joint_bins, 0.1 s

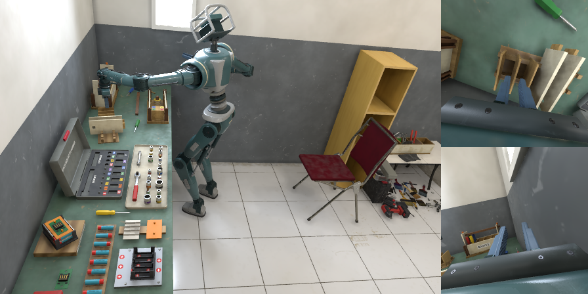R joints -48 48 29 136 -120 -9 -7, 397 -326 287, 94 29 20, 29 -96 0, 31. L joints 87 56 -95 69 91 -83 -123, 534 424 133, 0 0 -100, -69 73 0, 18. Torso joints 416. Base. Camera -745 1898 1143, 26 -79 -56, -92 -39 11

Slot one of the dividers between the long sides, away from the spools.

128 128 128 128 128 128 128 72 127 127 128 126 128 129 125 43 128 128 128 128
